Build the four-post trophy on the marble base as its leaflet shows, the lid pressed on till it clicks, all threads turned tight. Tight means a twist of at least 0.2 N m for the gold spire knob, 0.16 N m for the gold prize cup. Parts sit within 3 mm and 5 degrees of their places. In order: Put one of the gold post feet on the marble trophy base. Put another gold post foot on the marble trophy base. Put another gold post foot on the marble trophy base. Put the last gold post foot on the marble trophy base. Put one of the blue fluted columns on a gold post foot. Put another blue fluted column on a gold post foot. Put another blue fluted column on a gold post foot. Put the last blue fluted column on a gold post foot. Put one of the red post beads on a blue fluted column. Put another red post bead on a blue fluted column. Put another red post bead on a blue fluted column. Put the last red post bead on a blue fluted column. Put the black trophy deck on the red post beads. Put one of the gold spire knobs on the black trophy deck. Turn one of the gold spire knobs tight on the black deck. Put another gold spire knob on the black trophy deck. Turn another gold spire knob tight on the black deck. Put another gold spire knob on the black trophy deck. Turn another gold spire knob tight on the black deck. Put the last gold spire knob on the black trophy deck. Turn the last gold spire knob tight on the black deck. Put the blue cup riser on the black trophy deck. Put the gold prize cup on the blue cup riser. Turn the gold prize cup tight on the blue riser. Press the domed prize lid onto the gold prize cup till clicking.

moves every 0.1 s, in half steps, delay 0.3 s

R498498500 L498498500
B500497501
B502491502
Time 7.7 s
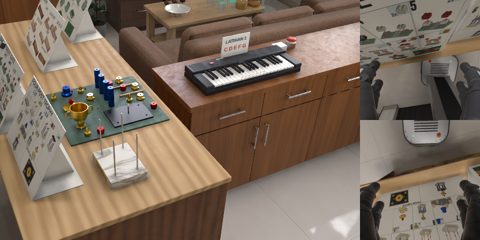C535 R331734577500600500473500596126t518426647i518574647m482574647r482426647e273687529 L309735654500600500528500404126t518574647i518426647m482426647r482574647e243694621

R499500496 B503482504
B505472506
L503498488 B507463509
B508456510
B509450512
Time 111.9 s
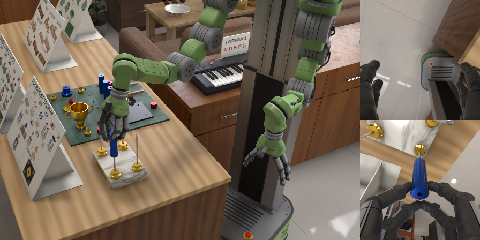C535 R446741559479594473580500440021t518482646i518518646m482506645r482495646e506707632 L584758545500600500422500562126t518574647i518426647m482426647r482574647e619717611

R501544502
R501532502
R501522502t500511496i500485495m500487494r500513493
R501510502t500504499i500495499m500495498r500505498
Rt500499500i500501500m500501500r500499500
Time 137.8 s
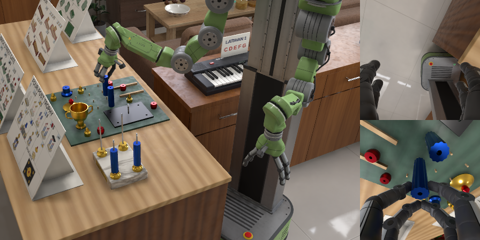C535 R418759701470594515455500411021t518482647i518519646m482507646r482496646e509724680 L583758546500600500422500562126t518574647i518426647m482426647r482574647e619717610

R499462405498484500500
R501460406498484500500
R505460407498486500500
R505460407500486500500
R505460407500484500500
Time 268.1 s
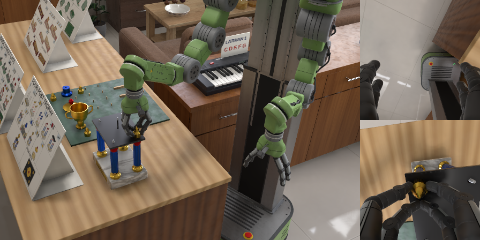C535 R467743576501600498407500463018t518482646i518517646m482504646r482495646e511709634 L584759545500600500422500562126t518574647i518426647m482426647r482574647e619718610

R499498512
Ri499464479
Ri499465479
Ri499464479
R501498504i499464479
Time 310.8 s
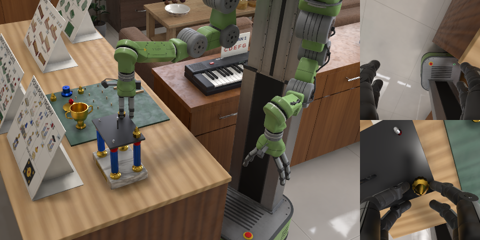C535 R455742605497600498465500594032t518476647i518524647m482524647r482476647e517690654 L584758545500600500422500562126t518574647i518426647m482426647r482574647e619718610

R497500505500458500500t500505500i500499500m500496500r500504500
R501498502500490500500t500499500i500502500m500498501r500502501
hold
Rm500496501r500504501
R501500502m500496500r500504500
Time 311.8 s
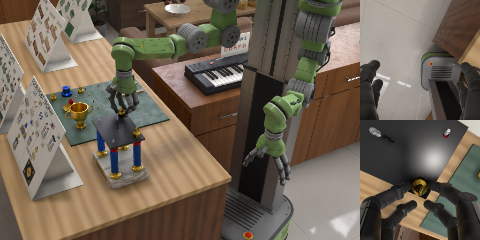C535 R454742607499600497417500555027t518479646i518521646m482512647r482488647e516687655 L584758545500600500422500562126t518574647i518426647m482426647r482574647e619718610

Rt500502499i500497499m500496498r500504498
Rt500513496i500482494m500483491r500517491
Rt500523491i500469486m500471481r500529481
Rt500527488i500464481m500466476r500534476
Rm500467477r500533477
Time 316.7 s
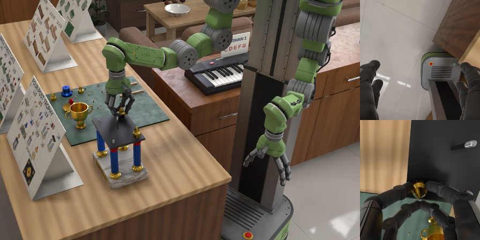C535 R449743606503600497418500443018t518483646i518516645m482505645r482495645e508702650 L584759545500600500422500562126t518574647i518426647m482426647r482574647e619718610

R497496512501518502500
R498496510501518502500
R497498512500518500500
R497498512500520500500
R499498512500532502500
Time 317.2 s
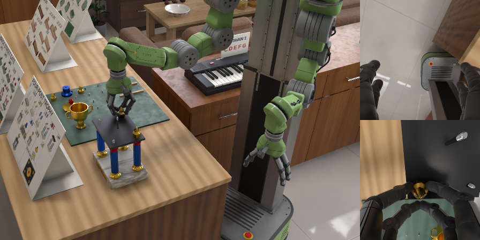C535 R450742606502600497410500456018t518483646i518517645m482505645r482495645e509703651 L584759545500600500422500562126t518574647i518426647m482426647r482574647e619718610

R503498513500544502500
R506498512500550500500
R504498507500546500500
R503498505502530500500
R501498506502512500500
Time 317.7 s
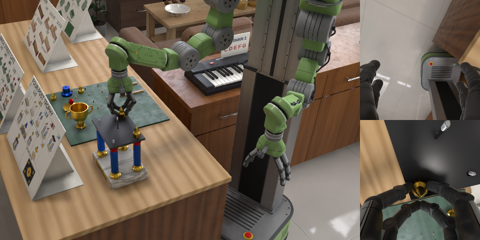C535 R451742607500600496401500483019t518483646i518517646m482505645r482495645e510706652 L584758545500600500422500562126t518574647i518426647m482426647r482574647e619718610

Rt500524487i499466481
hold
R501498504
hold
hold
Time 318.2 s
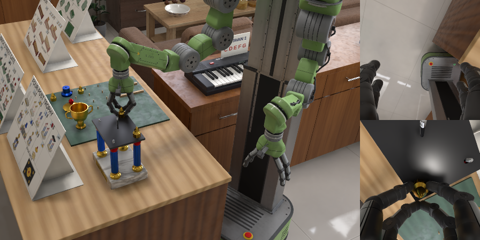C535 R451742607500600497400500501018t518484645i518517646m482505645r482495645e510706651 L584759545500600500422500562126t518574647i518426647m482426647r482574647e619718610

Rt500523488i499465480
Rt500520491i499470485m500471482r500529482
Rt500508497i500486495m500487494r500513494
Rt500499500i500500501m500501500r500499500
Ri500501500m500502500r500498500
Rt500499500i500501500m500503500r500497500
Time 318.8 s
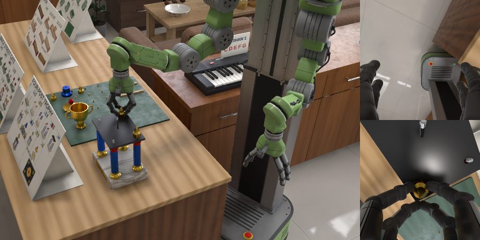C535 R451742607500600497400500501019t518483645i518518646m482505646r482495645e510706651 L584759545500600500422500562126t518574647i518426647m482426647r482574647e619718610

Rt500499499i500502499m500503499r500497499
Rt500496500i500504500m500505500r500495500
Rt500488501i500511500m500517501r500483501
Rt500486501m500519501r500482501
Rt500492501i500506500m500515501
Rt500499500i500500501
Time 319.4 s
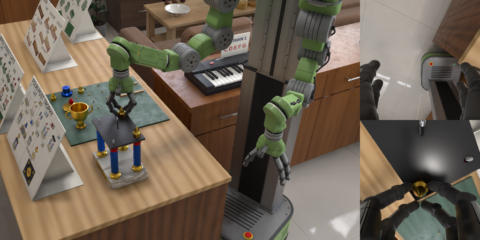C535 R451742607500600497400500501027t518479645i518522646m482510645r482489645e510706651 L584758545500600500422500562126t518574647i518426647m482426647r482574647e619718610

Rt500504500i500498500
hold
hold
hold
hold
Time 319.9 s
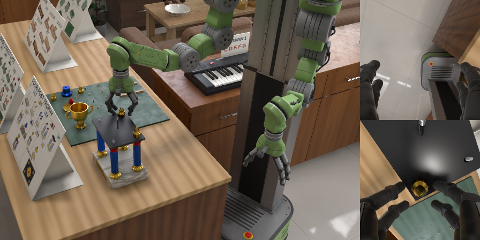C535 R451742607500600497400500501042t518470646i518528647m482528647r482473646e510706651 L584758545500600500422500562126t518574647i518426647m482426647r482574647e619718610

R493498503500456500500t500504500i500496500m500496500r500504500
R485498503500412500500t500505500i500495500m500495500
R484498500500398500500
R487498495500398500500t500506498i500490497m500490497r500509498
R490498489500396500500t500501500i500499500m500499500r500501500
R493498488498404500500t500505499i500493498m500493498r500506499
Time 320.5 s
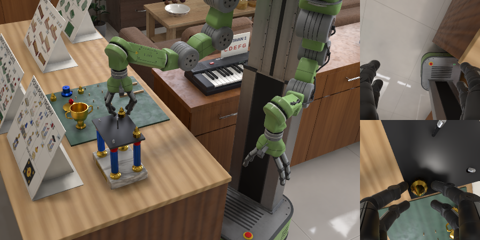C535 R449742607502600497409500459033t518476646i518524647m482524647r482476646e508703651 L584758545500600500422500562126t518574647i518426647m482426647r482574647e619718610

R497498493498440500500t500512496i500483494m500484494r500516494
Rt500523490i500469485m500469485r500530486
Rt500522490i500470485m500473486r500527486
Rm500484492r500516492
Rt500523490i500469484m500483491r500517491
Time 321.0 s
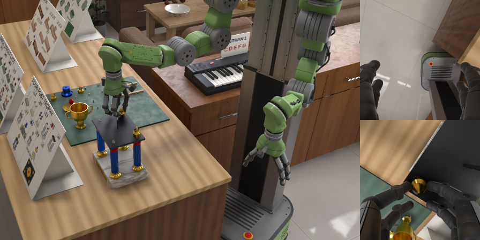C535 R447743605504600499462500408021t518480645i518517645m482511642r482488643e506698649 L584758545500600500422500562126t518574647i518426647m482426647r482574647e619718610

Rt500523489i500468483
Rm500482490r500518490
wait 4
R502496500
hold
hold
R503496503500514500500
R505496505500528500500
R505496505500534500500
R505496505500534500500e501502502
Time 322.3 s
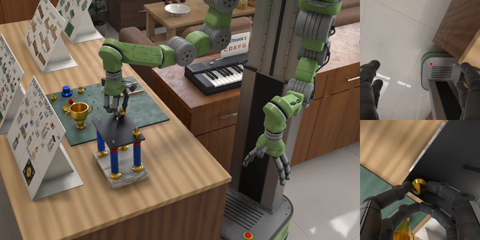C535 R447743605503600499457500409019t518481645i518517645m482504640r482494640e506699649 L584758545500600500422500562126t518574647i518426647m482426647r482574647e619718610

R505496505500534500500
R505496505500534500500
R505496505500528500500
R503496503500518500500
R503496503500514500500
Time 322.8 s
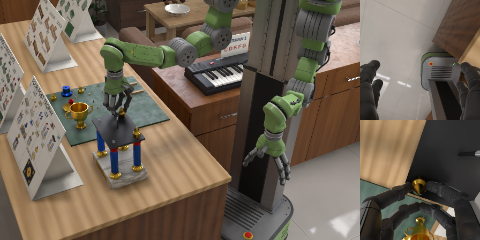C535 R448742606503600498432500427020t517481645i518517645m482504640r482494640e507700650 L584758545500600500422500562126t518574647i518426647m482426647r482574647e619718610

R503496503500514500500
R503496503500514500500
R503496503500514500500
R503496503500514500500
R502498500500496500500
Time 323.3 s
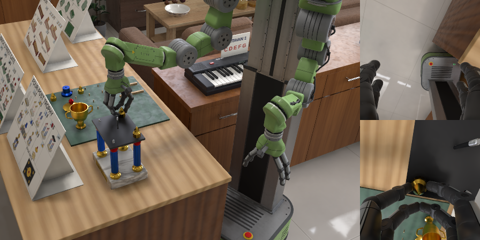C535 R448742607502600498423500436020t517481645i518517645m482504640r482494640e508701650 L584758545500600500422500562126t518574647i518426647m482426647r482574647e619718610

hold
Ri499468482
Ri499467482
Ri498467482
Rt501513495i499481492m500490495r500510495
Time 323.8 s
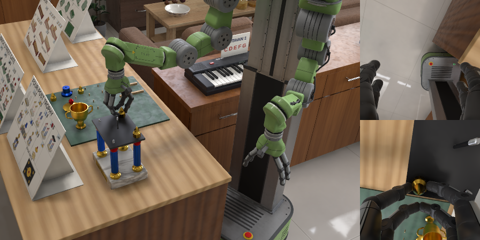C535 R448742607502600498424500436020t517481645i518517645m482504640r482494641e508701650 L584758545500600500422500562126t518574647i518426647m482426647r482574647e619718610

Rt500501500i500498500m500499500r500501500
Rt500499500i500501500m500501500r500499500
Rt500499500i500501500m500501500r500499500
Rt500499500i500501500m500502500r500499500
Rt500498500i500502500m500502500r500498500
Rt501492500i500507500m500513502r500489502
Rt501491500i500508500m500516504r500485504
Rt501495501i500506501m500516505r500485505
Rt501500501m500511503r500490503
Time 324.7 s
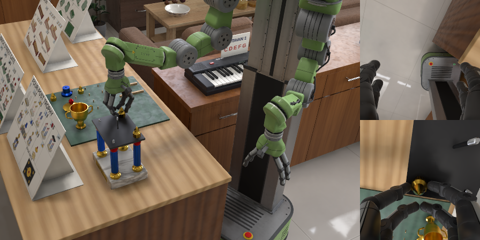C535 R448742607502600498423501436029t517476646i518521646m482509641r482489642e508701650 L584758545500600500422500562126t518574647i518426647m482426647r482574647e619718610

Rr500494502
Rm500504500
Rm500502501
Rr500499500
hold
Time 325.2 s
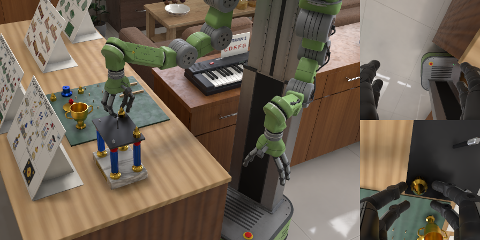C535 R448742607502600498423501436039t518472647i518528647m482527646r482473647e508701650 L584758545500600500422500562126t518574647i518426647m482426647r482574647e619718610

R501486502
R501460502
R490454518503498505500t500505500i500495500m500495500r500505500
R468476548506496508500t500507499i500491498m500490498r500510498
R451504571508494510500t500501500i500499500m500498500r500501500
R444522579508494510500t500504499i500495499m500494499r500505499
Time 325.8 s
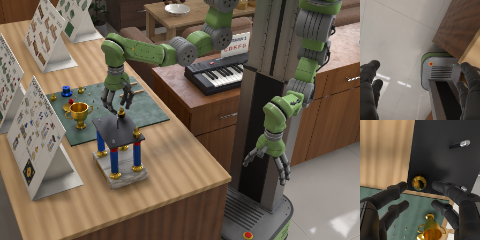C535 R447736608501600499423500436038t518473647i518527647m482527647r482473647e507698650 L584758545500600500422500562126t518574647i518426647m482426647r482574647e619718610

R444530581508496510500t500500501i500501501m500502501r500498501
R444532581510496511500
R446530582509494512500
R446528580507494512500t500499500m500501500
R448528582507496512500
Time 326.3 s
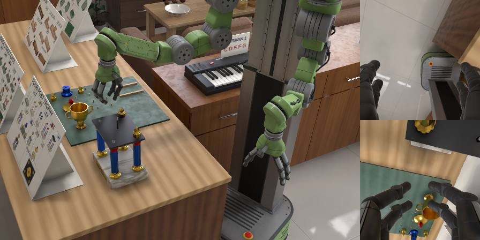C535 R432742629492600506427498432028t518478647i518522646m482522647r482478646e504701657 L583758545500600500422500562126t518574647i518426647m482426647r482574647e619718610

R449528585509496512500
R451526585509494512500
R451524585510494511500
R453526588510494511500
R455524588509494512500
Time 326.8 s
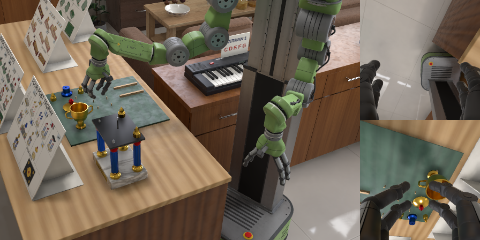C535 R417750652482598513431497428030t518477647i518522647m482523647r482477647e500706664 L584758545500600500422500562126t518574647i518426647m482426647r482574647e619718610

R457524588511496513500
R459524589511496513500
R461524589509494512500
R460524591509494512500
R460524591510494511500
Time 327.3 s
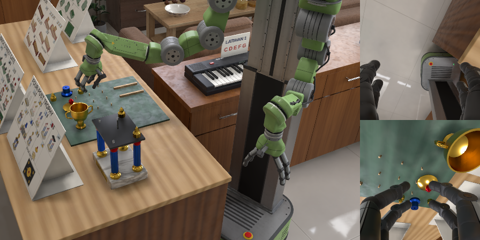C535 R403757677473594521434498425030t518477647i518522647m482523647r482477647e497709671 L583758545500600500422500562126t518574647i518426647m482426647r482574647e619718610

R462524592510496511500
R464524592511496513500
R465524590511494513500
R469520581510496511500
R475514564506498508500
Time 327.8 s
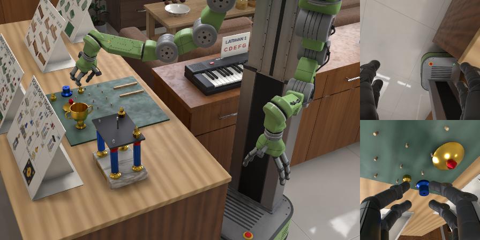C535 R392764702463589528438499421030t518477647i518522647m482523647r482477647e492709679 L583758546500600500422500562126t518574647i518426647m482426647r482574647e619718610

R484508541505498505500
R494502517503498505500
hold
R504498499
hold
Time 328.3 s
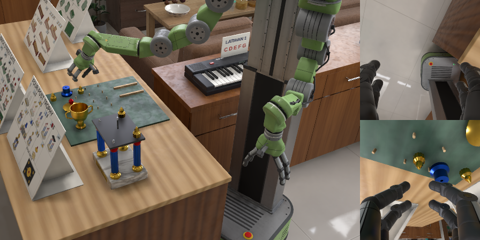C535 R386769717458585531440500420030t518477647i518522647m482523647r482477647e488708684 L583758546500600500422500562126t518574647i518426647m482426647r482574647e619718610

R502508500
R500530500
R500548500t500503499i500497499m500497499r500503499
R502552500t500507498i500491498m500491498r500509498
R502546500t500502499i500497499m500497499r500503499
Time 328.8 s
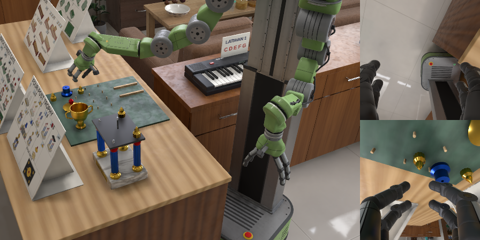C535 R386772717457585532440500420030t518477647i518522647m482523647r482477647e488708684 L584758545500600500422500562126t518574647i518426647m482426647r482574647e619718610

R504534499t500506499i500492498m500491498r500509498
R504520499t500498501i500504501m500504501r500497501
hold
Rt500496501
Rt500501501i500499501m500499501r500501501
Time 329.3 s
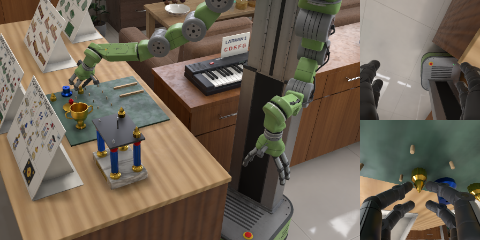C535 R385783717457585532441500420017t518483646i518516645m482515645r482484645e485708685 L583758545500600500422500562126t518574647i518426647m482426647r482574647e619718610

R502498500t500504500i500496500m500496500r500504500
Rt500505500i500496500
Rt500506500i500495500m500495500r500505500
Rt500505500i500496500m500496500r500505500
Rt500501500i500496500m500496500
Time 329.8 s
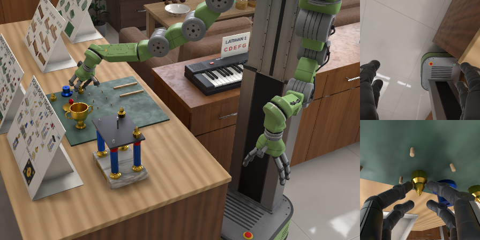C535 R385784717457585531441500420018t518483647i518517646m482517646r482483646e485708685 L583758546500600500422500562126t518574647i518426647m482426647r482574647e619718610

Ri500501500m500495500r500505500
Rt500499499r500505500
Rm500495500r500505500
Rm500495500r500505500
Rm500495500r500505500
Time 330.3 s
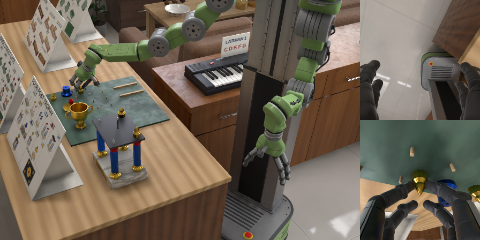C535 R385784717457585531441500420016t518485647i518516647m482511646r482490647e485708685 L583758545500600500422500562126t518574647i518426647m482426647r482574647e619718610

Ri500499500m500498500r500501500
Rt500505498i500491497m500493496r500507496
Rt500501501i500498500m500497500r500502500
Rt500501500i500498499m500497499r500503499
Rt500506498i500491497m500490496r500510496
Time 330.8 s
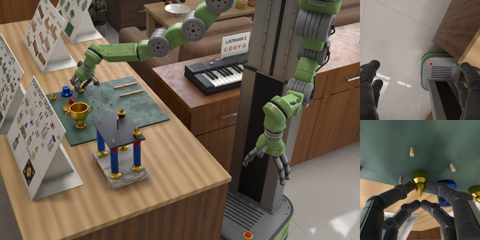C535 R385784717457585531441500420015t518485646i518516647m482507647r482494647e485708685 L583758545500600500422500562126t518574647i518426647m482426647r482574647e619718610

Rt500511495i500484493m500483491r500518491
Rt500513494i500481491m500480489r500520489
Rt500513494i500481491r500520489
Rm500480490
Rt500512495
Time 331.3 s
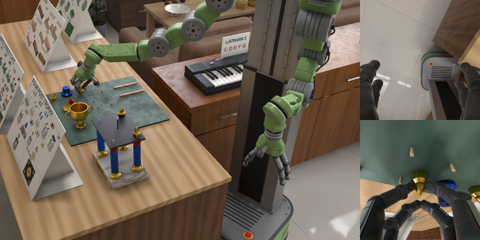C535 R385784717457585531441500420012t518486646i518514646m482506646r482495646e485708685 L583758546500600500422500562126t518574647i518426647m482426647r482574647e619718610

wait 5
R504498499
hold
hold
hold
R502476500
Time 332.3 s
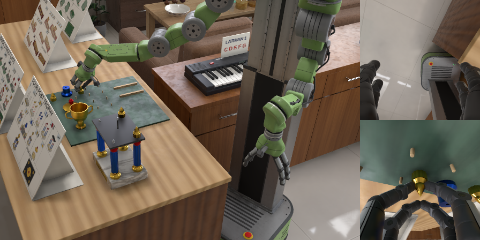C535 R386784717457585531441500420012t518487646i518514646m482506646r482495646e485708685 L583758545500600500422500562126t518574647i518426647m482426647r482574647e619718610

R503454497500498500500
R505440479499490496500
R510436457499482494500
R515438434499480494500
R520446414498480491500
R520450406498478491500
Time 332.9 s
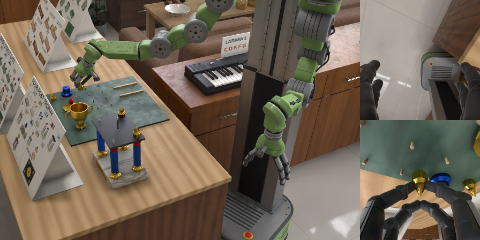C535 R386774714457586529445501417012t518487646i518514646m482506646r482495646e489709683 L583758546500600500422500562126t518574647i518426647m482426647r482574647e619718610

R520450404497478493500
R522452405497478493500
R522452405497478493500
R525452403497478495500
R527454404497476495500
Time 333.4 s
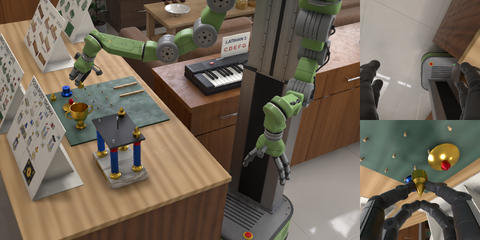C535 R391760689458589519463502407012t518487646i518514646m482506646r482495646e495710675 L583758545500600500422500562126t518574647i518426647m482426647r482574647e619718610

R529458404497476495500
R529458402497476495500
R531460402497476495500
R533462403497474497500
R535464403499474498500
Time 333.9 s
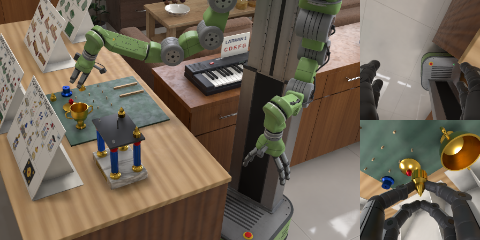C535 R398748663458591508484502401012t518487646i518514646m482506646r482495646e498709668 L583758545500600500422500562126t518574647i518426647m482426647r482574647e619718610

R537464404498474500500
R539468404496474499500
R541470405496474499500
R541470403496474499500
R543474403496474501500e511488472
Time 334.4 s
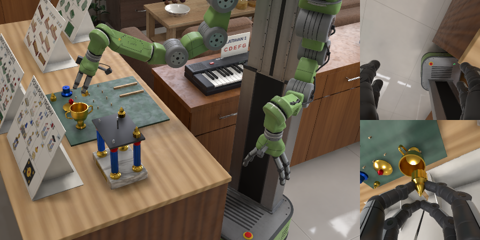C535 R407738636459591497508500400012t518487646i518514646m482506646r482495646e502707660 L583758545500600500422500562126t518574647i518426647m482426647r482574647e619718610

R545476406496474501500e512490474
R548478409498474501500e513494472
R550480407497474503500e513496472
R550482407495472505500e515498473
R552486407495472505500e514500475
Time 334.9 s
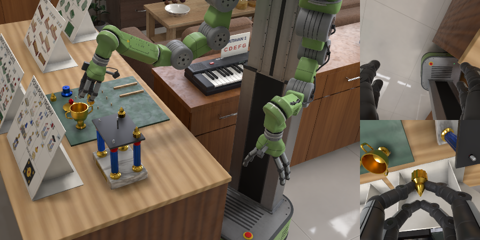C535 R418731609461591485532497405012t518487646i518514646m482506646r482495646e505705652 L584759545500600500422500562126t518574647i518426647m482426647r482574647e619718610

R554490410495474505500e515500473
R556490410495474505500e515500473
R556492410496474507500e515500473
R556496410496474507500e519500474
R555502414494474507500
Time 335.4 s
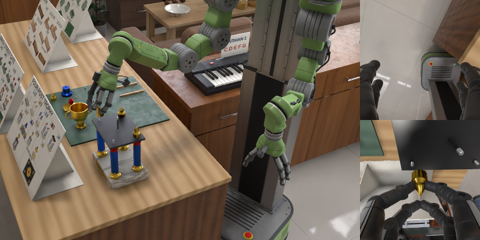C535 R432728582463588472554497416012t518487646i518514646m482506646r482495646e510705645 L584758545500600500422500562126t518574647i518426647m482426647r482574647e619718610

R541518438496482507500
R525528463497488505500
R511520486
R504506499
hold
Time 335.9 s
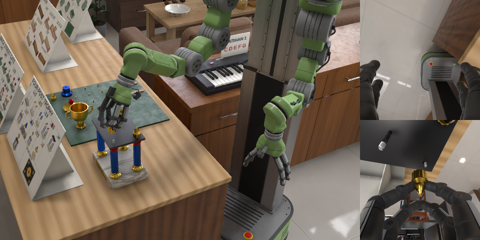C535 R446730561463585462571499429012t518487646i518514646m482506646r482495646e514706639 L584758545500600500422500562126t518574647i518426647m482426647r482574647e619718610

hold
hold
hold
R500498502
R499498504
hold
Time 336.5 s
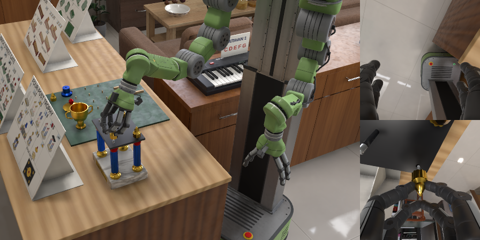C535 R446731559464585461572499431012t518487646i518514646m482506646r482495646e514707640 L584758545500600500422500562126t518574647i518426647m482426647r482574647e619718610

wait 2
R500502502
R500506502498500500500
R501508502
R501508502
R501508502
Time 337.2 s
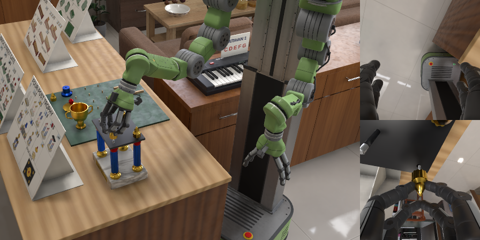C535 R446732560464585461572498431012t518487646i518514646m482506646r482495646e514707640 L584758545500600500422500562126t518574647i518426647m482426647r482574647e619718610

R501508502
R502510500
R502510500
R501510502
R501508502
